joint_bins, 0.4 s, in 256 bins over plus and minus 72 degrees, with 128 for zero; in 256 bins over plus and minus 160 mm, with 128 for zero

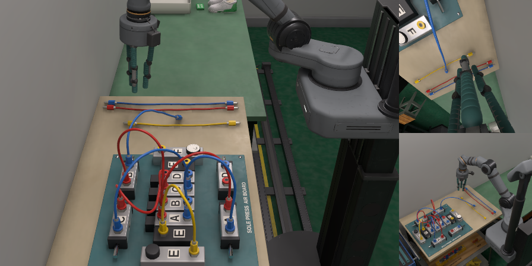R joints 31 -43 35 74 -22 78 -118, 634 22 171, 8 3 -100, 95 31 9, 32. Torso joints 863. Base. Camera 452 1199 853, 0 -81 -59, -100 -1 1

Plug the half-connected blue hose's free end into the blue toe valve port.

128 128 128 128 128 128 128 63 128 129 53 128
